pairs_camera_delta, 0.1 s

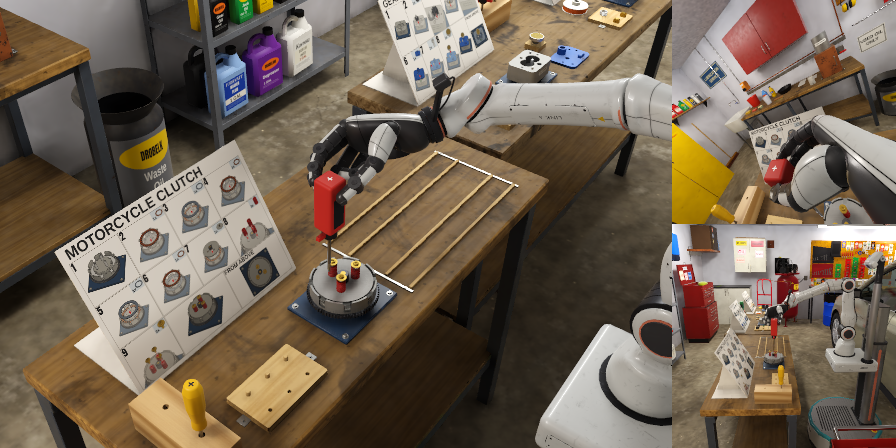R -7 -64 1292, -55 79 -29, -78 -36 51, 36, tips 18 38 179, 32 95 177, 5 96 175, -14 57 94, -30 56 84. Base. Camera 1108, 0 -76 -65

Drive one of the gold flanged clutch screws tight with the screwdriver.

position x=+29 y=-18 z=+23 rotation rx=-0.5 ry=-0.3 rz=-0.4 grip=-15 thumb thumb_x=+2 thumb_y=+33 thumb_z=-9 index index_x=-1 index_y=-14 index_z=-4 middle middle_x=+1 middle_y=-15 middle_z=-6 ring ring_x=+0 ring_y=+0 ring_z=+0 little little_x=+0 little_y=+0 little_z=+0 | base forward=+0 left=+0 turn_left=+0.0
